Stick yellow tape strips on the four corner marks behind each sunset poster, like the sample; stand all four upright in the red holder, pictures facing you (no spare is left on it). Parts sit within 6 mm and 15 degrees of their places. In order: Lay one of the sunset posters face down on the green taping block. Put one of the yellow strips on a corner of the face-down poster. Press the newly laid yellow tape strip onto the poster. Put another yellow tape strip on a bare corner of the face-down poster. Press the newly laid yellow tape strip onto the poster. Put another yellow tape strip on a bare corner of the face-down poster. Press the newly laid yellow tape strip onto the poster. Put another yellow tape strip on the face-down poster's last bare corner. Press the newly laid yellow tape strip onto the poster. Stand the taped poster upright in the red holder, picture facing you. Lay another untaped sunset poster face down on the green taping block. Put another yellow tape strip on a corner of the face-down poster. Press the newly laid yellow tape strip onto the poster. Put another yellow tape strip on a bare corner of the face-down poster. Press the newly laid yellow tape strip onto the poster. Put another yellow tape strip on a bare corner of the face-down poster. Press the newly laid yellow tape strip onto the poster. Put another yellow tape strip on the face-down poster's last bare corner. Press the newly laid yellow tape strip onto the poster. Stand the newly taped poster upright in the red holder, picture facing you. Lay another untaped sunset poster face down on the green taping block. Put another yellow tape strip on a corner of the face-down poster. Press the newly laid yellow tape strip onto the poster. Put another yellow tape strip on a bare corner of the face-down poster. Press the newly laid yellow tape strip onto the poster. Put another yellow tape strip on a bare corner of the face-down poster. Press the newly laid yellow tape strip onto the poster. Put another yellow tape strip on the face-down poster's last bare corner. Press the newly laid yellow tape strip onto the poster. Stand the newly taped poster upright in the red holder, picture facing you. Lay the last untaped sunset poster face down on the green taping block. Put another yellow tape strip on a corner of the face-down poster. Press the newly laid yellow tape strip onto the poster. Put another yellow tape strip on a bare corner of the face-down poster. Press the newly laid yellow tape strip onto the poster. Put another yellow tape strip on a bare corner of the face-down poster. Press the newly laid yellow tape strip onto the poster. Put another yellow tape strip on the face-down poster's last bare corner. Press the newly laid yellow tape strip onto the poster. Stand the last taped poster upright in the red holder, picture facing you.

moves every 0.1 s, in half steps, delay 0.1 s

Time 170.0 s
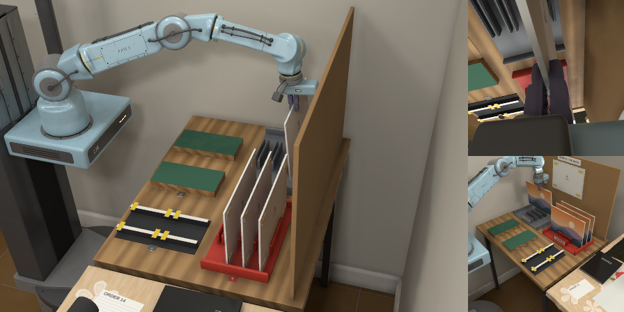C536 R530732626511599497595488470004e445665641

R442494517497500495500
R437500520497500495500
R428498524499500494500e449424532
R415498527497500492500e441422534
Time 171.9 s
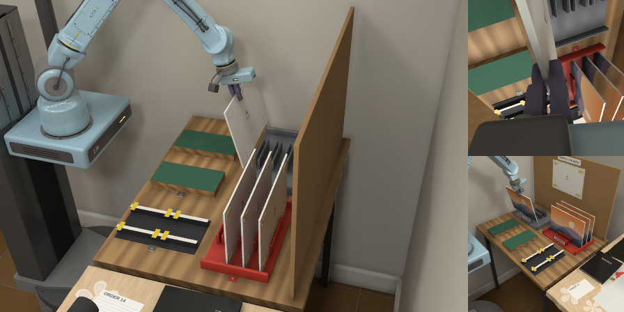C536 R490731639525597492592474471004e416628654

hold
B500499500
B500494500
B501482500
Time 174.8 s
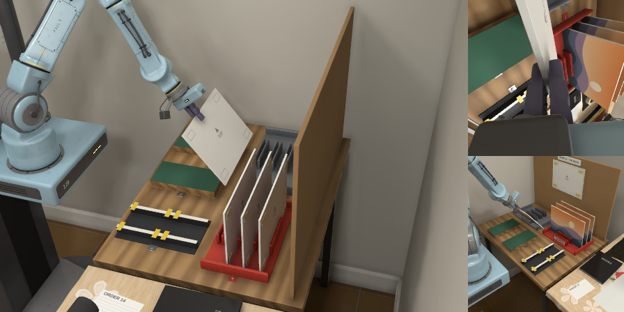C536 R459740626564574479570433477004e383636655

R453544546488500465500
R455546540487500464500
R457550529488500465500
R457554522488500465500
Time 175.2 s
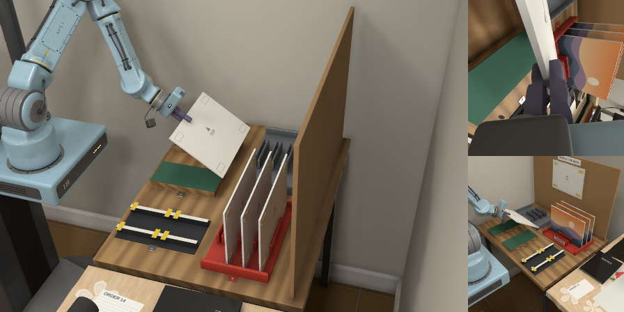C536 R449750635581552474549414484004e371659681

R462558519489498464500e440642581
R464564518489498464500e452642559
R467570511490500466500e468634539
R468576509489502464500e477634527
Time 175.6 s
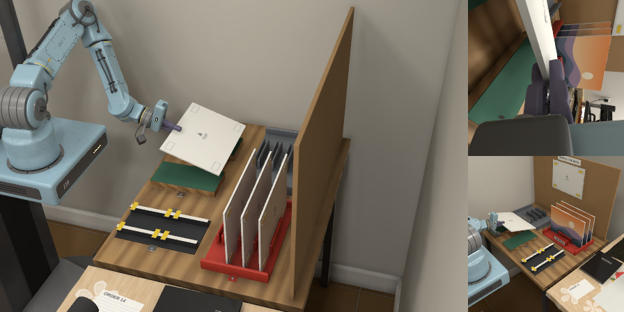C536 R440763639592526471525403492004e360690694

R472578508489502467500
R477574505490500473500
R483560503495500482500
R493544500497502492514
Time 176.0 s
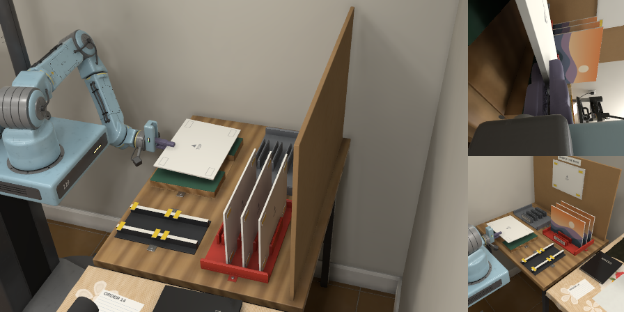C536 R434779641595502470502400500004e352718696

R500526500
R500510500
R500502500
hold
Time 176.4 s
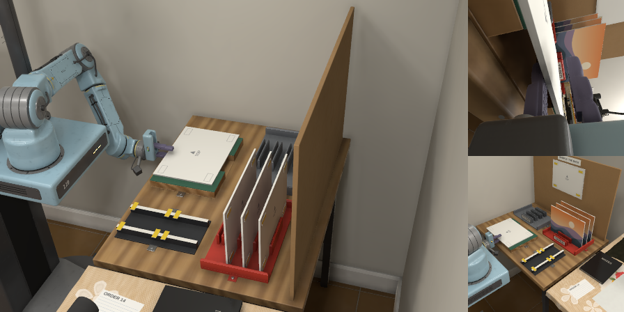C536 R434784641595500469500400500020e352721696

hold
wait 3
R501500502
hold
hold
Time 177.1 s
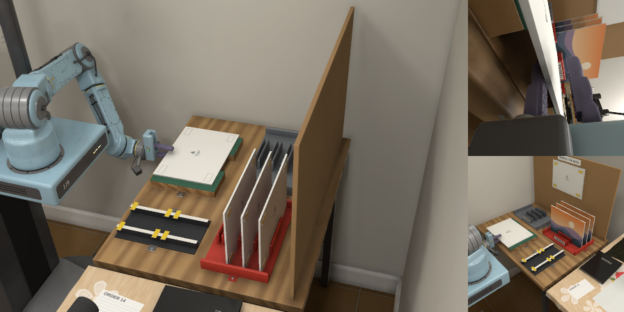C536 R434784641595500469500400500020e352721696

R498500501
R486506504e496500500
R470510509503500501524e497490502
R456502513508502502500e500466504
R452490514515508505500e508442505
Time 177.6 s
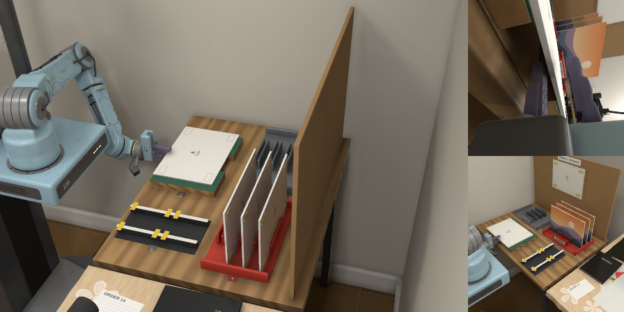C536 R430785643595501469501400499026e351717696

R469480508521514508500e518426503
R491474501528516511500
R501470497532518510500
R501470494532518510500
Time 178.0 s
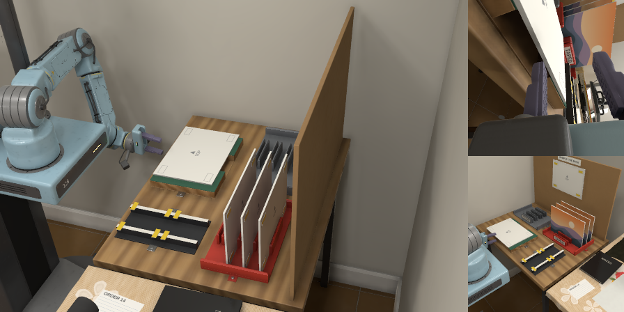C536 R424781644591513461506402480044e356700696

R501472494532518510500
R503474489531518511500
R504478481532516513500e555418468
R506484472532516513500e559426463
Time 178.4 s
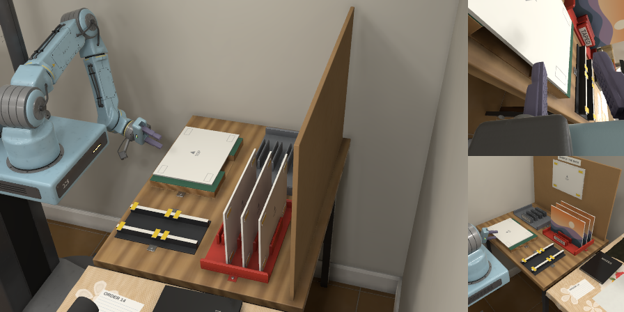C536 R425774641582533454510412453044e366682691

R507488462531518516500
R508488457530518517500
R509490454528516515500
R508490452531516516500
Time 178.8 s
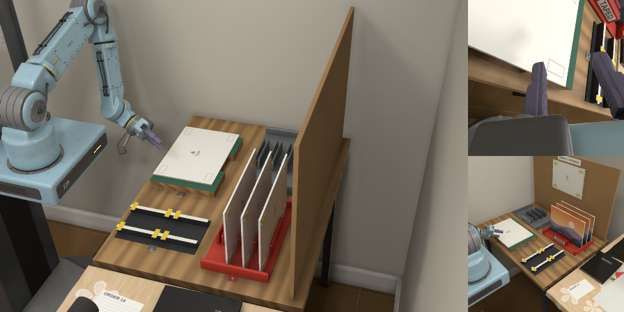C536 R426772634572551454511425435044e380667681

R508490452531518516500
R508490452530518517500
R507492455530516517500
R509492454531516516500
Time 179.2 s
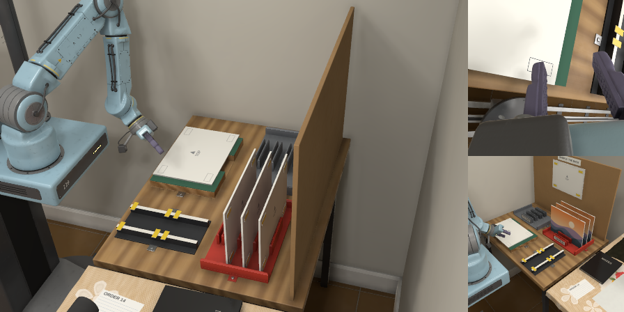C536 R428770624559569459510443418044e396654662

R509492447530518517500
R509494440528520518500
R511500431528518518500
R513504423527518516500
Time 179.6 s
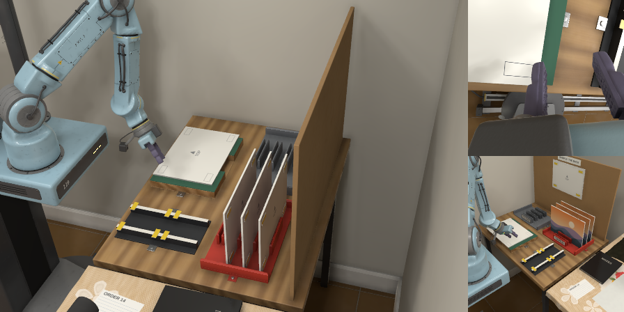C536 R430769611544584469503464407044e410644635

R513508416523520518500
R513510412522520519500
R513514404521518518500e523496372
R516518398519518519500e518504371
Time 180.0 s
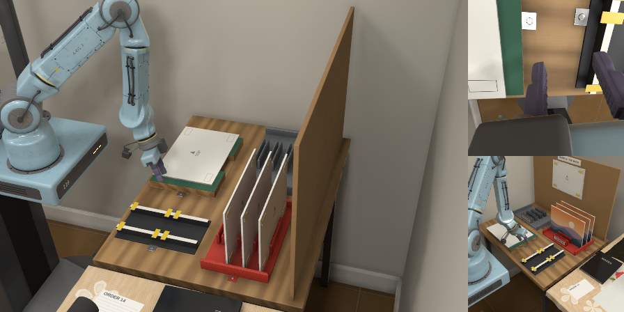C536 R432771593528594480492481402044e417641606

R515518396517518520500
R516518393519518519500
R515518396518518517500
R515518396516520518500
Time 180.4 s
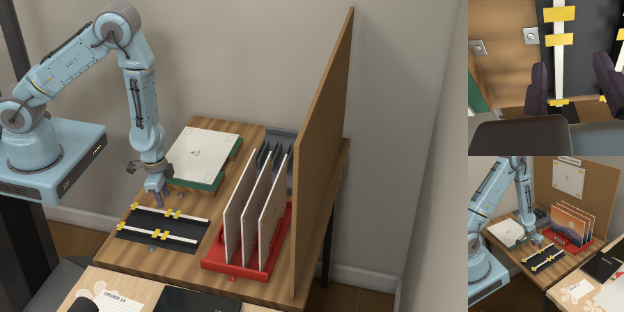C536 R436775570512599490481493402044e418644578

R511516413515516516500
R510512433512512511500
R506506461507508507500
hold
